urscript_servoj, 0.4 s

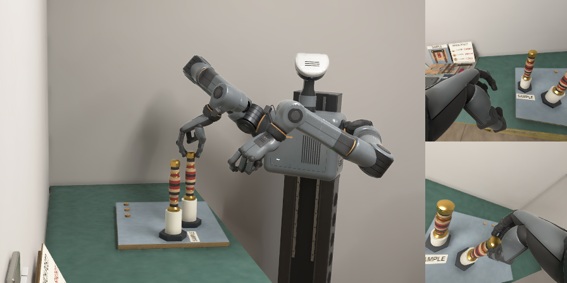R joints 136 71 -120 118 102 -101 139, 520 -257 266, 0 0 -100, 12 -99 0, 28, tips 16 24 124, 25 68 125, 6 68 125, -14 43 56. L joints 74 37 -39 87 79 -80 41, 634 -23 258, -28 -33 -90, -89 44 11, 25, tips 18 -18 108, 26 -74 109, 6 -44 75, -13 -40 66. Torso joints 617. Camera 2174 550 648, -90 -40 -18, -41 91 4
servoj([2.3700, 1.2378, -2.0858, 2.0514, 1.7814, -1.7590, 2.4225]) # right
rq_move(182) # right
set_thumb([0.016, 0.024, 0.124]) # right
set_index([0.025, 0.068, 0.125]) # right
set_middle([0.006, 0.068, 0.125]) # right
set_ring([-0.014, 0.043, 0.056]) # right
servoj([1.2869, 0.6427, -0.6817, 1.5209, 1.3848, -1.4013, 0.7219]) # left
rq_move(190) # left
set_thumb([0.018, -0.018, 0.108]) # left
set_index([0.026, -0.074, 0.109]) # left
set_middle([0.006, -0.044, 0.075]) # left
set_ring([-0.013, -0.040, 0.066]) # left
set_torso([0.617])

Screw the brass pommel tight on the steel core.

servoj([2.3948, 1.4646, -2.1021, 2.2531, 1.5108, -1.5504, 1.9659]) # right
rq_move(148) # right
set_thumb([0.016, 0.018, 0.124]) # right
set_index([0.026, 0.074, 0.125]) # right
set_middle([0.006, 0.076, 0.125]) # right
set_ring([-0.014, 0.042, 0.062]) # right
servoj([1.2899, 0.6417, -0.6819, 1.5204, 1.3850, -1.4032, 0.7238]) # left
set_thumb([0.017, -0.018, 0.108]) # left
set_index([0.027, -0.074, 0.109]) # left
set_torso([0.616])
